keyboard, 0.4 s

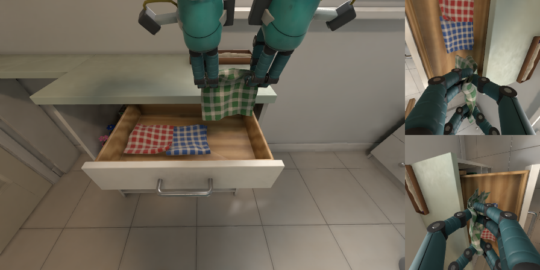R 105 124 305, -4 89 46, -2 46 -89, 0, tips 0 -7 143, 12 9 146, -12 9 145. L 11 127 305, 11 89 44, 2 -44 90, 0, tips 0 4 141, 12 -7 144, -12 -9 145. Base. Head 0 44. Camera 1046, 0 69 72, 100 0 0

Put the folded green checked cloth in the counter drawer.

R> d11 f28 w46 i4 e1 l1 L> d10 f28 w47 i4 e1 l1
